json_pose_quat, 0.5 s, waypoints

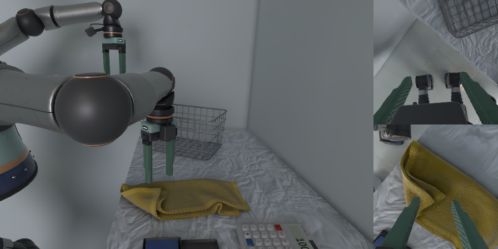R 334 -381 70, 0 0 -100, 99 -12 0, 52. L 474 -5 271, 0 0 -100, 0 -100 0, 80. Camera -75 -805 361, 74 62 -26, 65 -76 3
{"right": {"position": [0.334, -0.381, 0.070], "rotation": [0.002, -0.747, -0.665, 0.000], "gripper": 0.052}, "left": {"position": [0.474, -0.005, 0.271], "rotation": [0.000, 1.000, 0.001, 0.000], "gripper": 0.080}}

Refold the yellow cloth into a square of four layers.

{"right": {"position": [0.350, -0.392, 0.068], "rotation": [0.001, -0.769, -0.639, 0.000], "gripper": 0.056}}
